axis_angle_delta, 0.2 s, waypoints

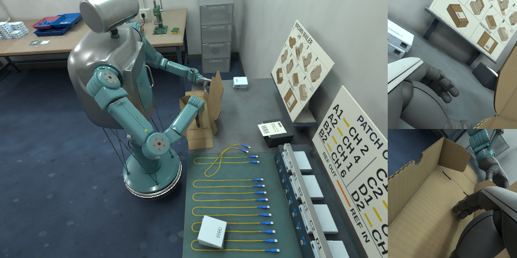R 410 -49 815, 8 2 -100, 3 100 2, 96, tips 16 -10 122, 21 106 124, 4 106 125. L 489 149 840, 9 -98 -17, -100 -9 0, 40, tips 15 -20 124, 21 -75 126, 4 -75 125. Base. Camera 456 -878 1621, -7 68 -73, 100 2 -7

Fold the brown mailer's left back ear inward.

right position: -0.1 -0.3 -0.7; rotation: -0.87 0.49 0.05 1.1; gripper: 8.5; thumb: 0.0 0.2 0.0; index: 0.0 0.0 0.0; middle: 0.1 -0.9 0.2
left position: -2.2 -1.4 0.0; rotation: -0.34 -0.05 -0.94 0.3; gripper: 3.4; thumb: 0.0 -0.3 -0.1; index: 0.0 0.4 0.0; middle: 0.0 0.3 0.0
base: 0.0 0.0 0.0
